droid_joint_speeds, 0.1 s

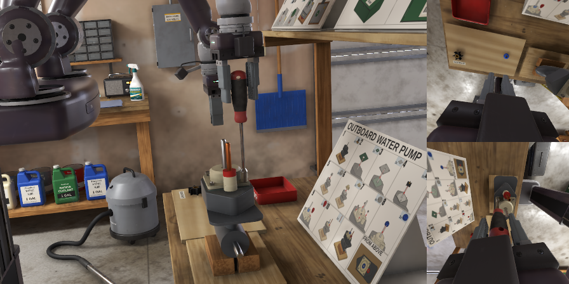R joints -9 15 27 94 0 45 86, 445 -130 390, 0 0 -100, -97 -23 0, 48. L joints -1 30 24 101 0 25 1, 437 184 284, 0 0 -100, 1 -100 0, 19. Torso joints 991. Base. Camera 267 -1110 533, 12 97 -23, 99 -14 -7

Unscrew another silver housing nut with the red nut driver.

[-0.02, -0.04, 0.02, 0.04, -0.04, -0.07, 2.21, 0.49, 0.00, 0.00, 0.00, 0.00, 0.00, 0.00, 0.00, 0.80, 0.000, 0.000, 0.000, 0.00]
